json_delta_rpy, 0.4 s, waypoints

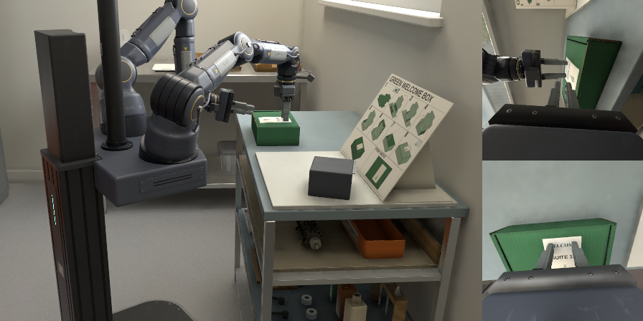R 642 55 83, 1 0 -100, -52 -85 0, 36. L 524 111 111, 88 -43 -19, -16 11 -98, 10. Base. Camera -540 -1325 554, 55 77 -34, 82 -58 2

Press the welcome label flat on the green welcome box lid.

{"right": {"position": {"x": -0.1, "y": 0.4, "z": -4.2}, "rotation": {"roll": 0.1, "pitch": 0.1, "yaw": 0.0}}, "left": {"position": {"x": 31.9, "y": 58.0, "z": 34.7}, "rotation": {"roll": 0.0, "pitch": -0.1, "yaw": -0.1}}, "base": {"forward": 0.0, "left": -0.1, "turn_left": 0.0}}
